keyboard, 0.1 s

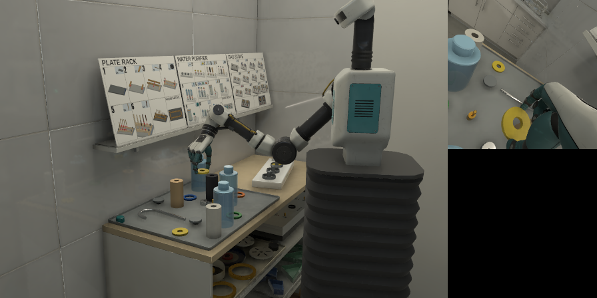R -89 485 1656, -1 100 0, -62 -1 -78, 35, tips 15 11 124, 15 78 125, 6 44 66, -10 41 60, -22 40 54. Base. Camera 654, 0 24 97, 100 0 0

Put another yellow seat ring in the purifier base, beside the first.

> d11 r3 w20 x15
